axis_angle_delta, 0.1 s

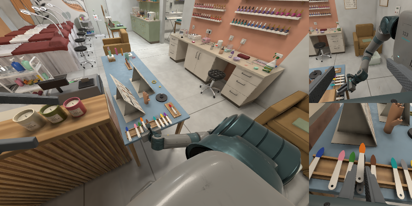R 496 -248 67, 77 -16 -61, -20 -98 0, 18. L 398 77 576, -31 -89 -35, -95 29 10, 128. Base. Camera 119 -49 780, 55 -42 -72, -60 -80 0

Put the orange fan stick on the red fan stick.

right position: -0.3 -7.1 0.2; rotation: -0.55 -0.81 0.22 0.1; gripper: 1.2
left position: 0.0 0.0 0.0
base: 0.0 0.0 0.0
